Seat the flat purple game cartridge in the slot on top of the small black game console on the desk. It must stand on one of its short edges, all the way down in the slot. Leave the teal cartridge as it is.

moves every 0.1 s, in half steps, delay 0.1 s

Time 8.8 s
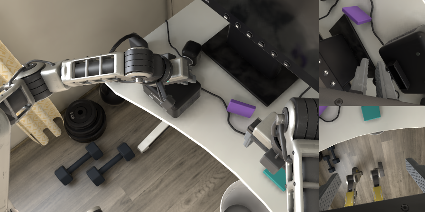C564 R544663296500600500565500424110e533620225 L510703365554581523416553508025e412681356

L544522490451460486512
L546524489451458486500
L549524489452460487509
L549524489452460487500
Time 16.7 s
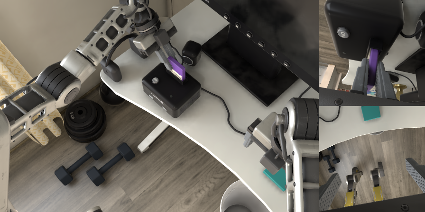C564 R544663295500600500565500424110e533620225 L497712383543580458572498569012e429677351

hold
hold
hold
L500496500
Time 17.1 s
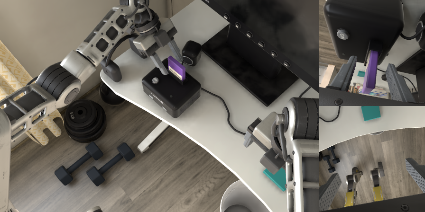C564 R544663296500600500565500424110e533620225 L497713383543580458572499570050e429677351

L497488504
L493474508
L487452514
L480432518
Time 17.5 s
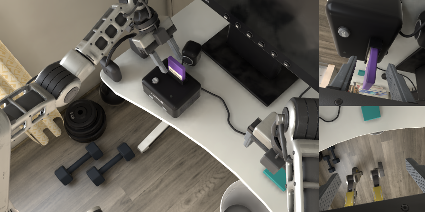C564 R544663296500600500565500424110e533620225 L497710384543580458572498569050e428676351

L475418525
L473416526
L477432521
L485454515
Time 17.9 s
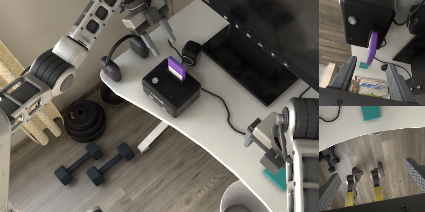C564 R544663296500600500565500424110e533620225 L492693389543580458572498570050e427668356

L492476507
hold
hold
hold
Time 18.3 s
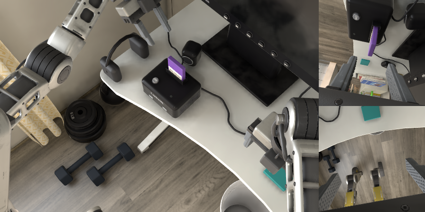C564 R544663296500600500565500424110e533620225 L490687391543580458572498569050e427664357

hold
hold
hold
hold
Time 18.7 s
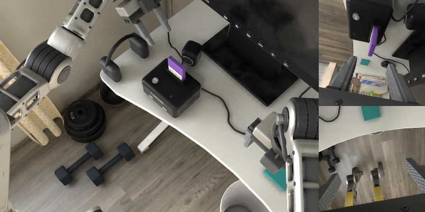C564 R544663296500600500565500424110e533620225 L490687391543580458572498570050e427665357

hold
hold
hold
hold
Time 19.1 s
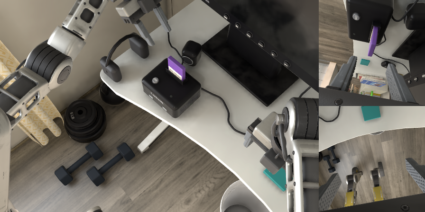C564 R544663296500600500565500424110e533620225 L490687391543580458572498570050e427665357

done
